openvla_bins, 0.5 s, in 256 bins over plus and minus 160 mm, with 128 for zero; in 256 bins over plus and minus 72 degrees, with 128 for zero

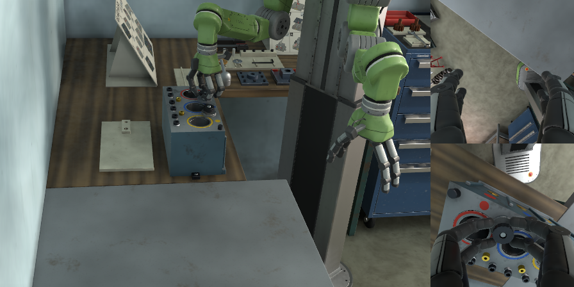R -33 -146 1921, -6 86 51, 60 44 -67, 21, tips 18 -19 131, 18 18 131, -18 19 130, -18 -18 130. L 326 57 1368, -6 86 51, -67 -41 61, 126, tips 18 74 147, 18 -74 147, -18 -74 147, -18 74 147. Base. Camera 1017, 6 -86 -51

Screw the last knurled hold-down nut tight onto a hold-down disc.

128 128 128 133 41 76 43 128 128 128 128 128 128 128 128 128 128 128 128 128 128 128 128 128 128 255 128 128 128 128 128 128 128 128 128 128 128 128 128 128 128
